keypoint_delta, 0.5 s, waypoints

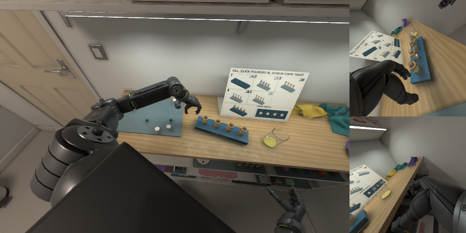R 431 554 57, 1 34 94, 100 1 -2, 81, tips 13 -10 103, 18 89 104, 4 90 105, -11 90 102, -24 88 86. L 96 503 419, 0 100 0, -99 0 -11, 44, tips 12 -11 105, 20 -67 106, 6 -68 106, -8 -34 52, -18 -33 48. Base. Head 36 52. Camera 1473, 0 79 61, 100 0 0

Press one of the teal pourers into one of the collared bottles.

R500500500500500501500500501t500500500m500500500l500500500 L386537521492500508502501489t500501500i500500500m500500500r500500502l500500502 B500500500
